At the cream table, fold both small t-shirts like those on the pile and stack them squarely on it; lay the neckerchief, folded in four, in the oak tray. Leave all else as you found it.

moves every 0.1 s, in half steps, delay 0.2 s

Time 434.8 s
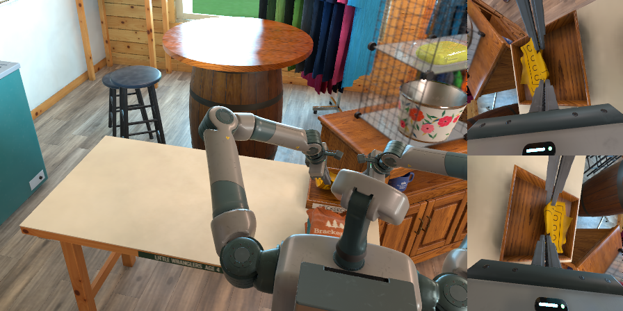C533 R622743574479586547520456588003e698671485 L597743579540585533480544412003e494658532

R494526472496500501500 L492526471496500501500
R494528472496500501500 L494528472496500501500
R495528474496500501500 L493528475494500502500
R496524478496500501500 L496524478
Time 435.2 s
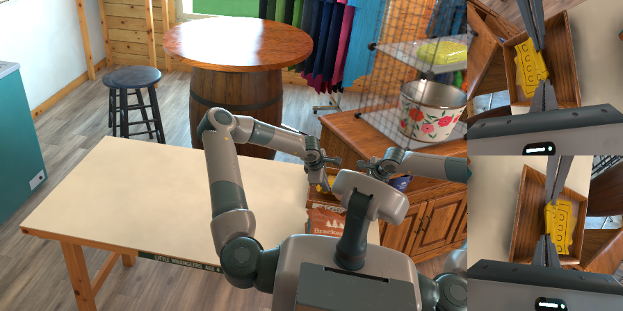C533 R621748569478587545520459589003e700673485 L596748574540586531480541411003e492659533

R497518482 L495518484
L497510490
R498502494
hold
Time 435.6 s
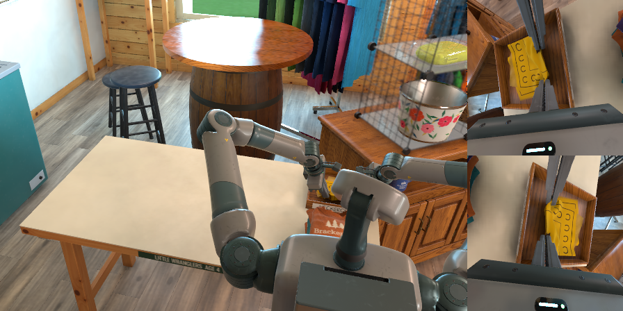C533 R620753565478587543520461590003e701675485 L596752571539587529479539410003e492661533

hold
R501486502496502501500 L500486500496500501500
R502472506494502502500e492486503 L501472504494500502500e506490498
R503452513490500503500e488478504 L503452510490500503500e508486497
R504440515487500503500e485476507 L504438515487500503500e508486497
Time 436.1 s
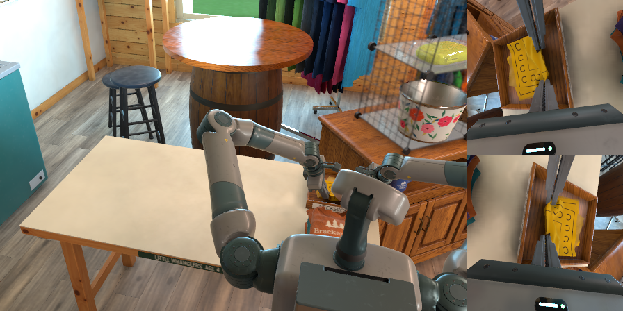C533 R620752565478588542521462590003e701675485 L596752571539588528479538410003e492661533

R505430519485500504500e479478512 L503430518484500502500
R503428520485500504500e477480513 L503428520485500504500
R504428522485500504500e474480515 L506428524487500503500
R506428524487500503500e471482518 L506428524487500503500
